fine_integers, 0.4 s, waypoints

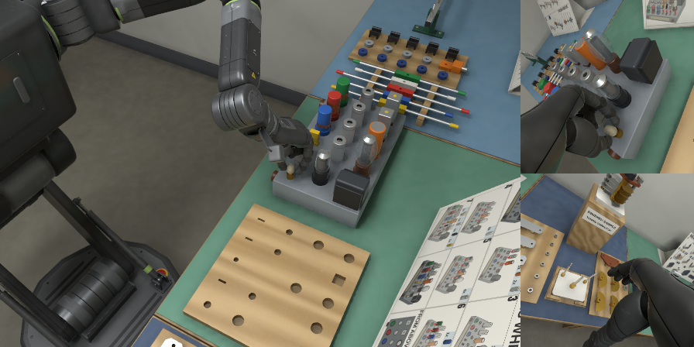R 443 -353 247, 0 0 -100, 98 -19 0, 96, tips 15 -12 123, 21 106 124, 4 106 125, -13 107 122, -28 104 102. L 483 301 73, 0 1 -100, -50 -87 0, 0, tips 4 -35 124, 28 -56 125, 6 -44 72, -10 -42 64, -22 -41 57. Base. Camera 773 -259 807, -35 54 -77, 84 54 -1
44344,-35275,24746,-24264,-19920,-38,9600,1495,-1195,12309,2112,10565,12424,394,10620,12530,-1255,10669,12162,-2816,10436,10223,48278,30144,7294,-30302,8114,84,6,360,-3492,12392,2765,-5607,12513,552,-4389,7181,-991,-4157,6383,-2157,-4056,5738,0,0,0

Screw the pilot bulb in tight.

44344,-35281,24747,-24269,-19925,-25,9600,1493,-1193,12310,2112,10562,12425,394,10616,12531,-1256,10666,12164,-2816,10434,10224,48301,30142,7305,-30298,8122,76,778,1758,-3096,12413,1556,-6098,12518,550,-4386,7187,-991,-4158,6396,-2126,-4061,5660,3,1,-1
